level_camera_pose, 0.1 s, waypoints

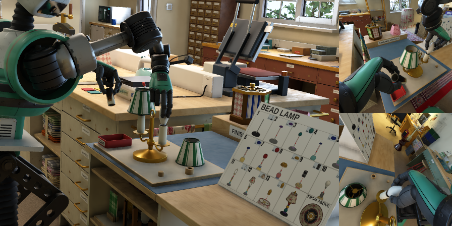R 8 376 1661, 2 100 0, 12 0 -99, 24, tips 13 27 124, 24 64 125, 6 67 125, -10 43 56, -22 42 51. L -203 350 1854, 21 82 -53, -93 0 -36, 21, tips 14 -29 124, 24 -64 125, 6 -66 125, -10 -42 57, -22 -41 52. Base. Camera 572, 1 22 98, 100 -6 0
R502594665502600500512500401024t500500500i500500500m500500500r500500500l500500500 L449587714521582447407500464021t500500500i500500500m500500500r500500500l500500500 B500500500

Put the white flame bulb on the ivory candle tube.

R502594665501600500512500401009t502514496i499496499m500493498l501500500 L449587713521582446406501465008t501493499i500503499m500504499 B500499500
